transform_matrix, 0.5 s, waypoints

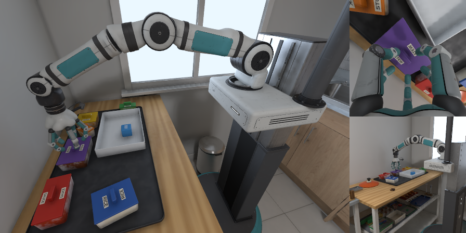R 784 -22 981, 0 0 -100, -3 100 0, 66, tips 0 -41 147, 39 -13 147, 24 33 146, -24 33 146, -39 -13 147. Base. Camera 476 544 1428, -18 -82 -55, -98 21 1
matrix: -0.999 -0.033 -0.002 0.784 -0.033 0.999 0.004 -0.022 0.002 0.004 -1.000 0.981; gripper: 0.066; thumb: 0.000 -0.041 0.147; index: 0.039 -0.013 0.147; middle: 0.024 0.033 0.146; ring: -0.024 0.033 0.146; little: -0.039 -0.013 0.147
base: 0.000 0.000 0.000

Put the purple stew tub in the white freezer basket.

matrix: -0.999 -0.033 -0.001 0.787 -0.033 0.999 0.004 -0.024 0.001 0.004 -1.000 0.956; gripper: 0.052; thumb: 0.000 -0.032 0.147; index: 0.030 -0.009 0.147; middle: 0.020 0.027 0.146; ring: -0.021 0.028 0.146; little: -0.030 -0.009 0.147
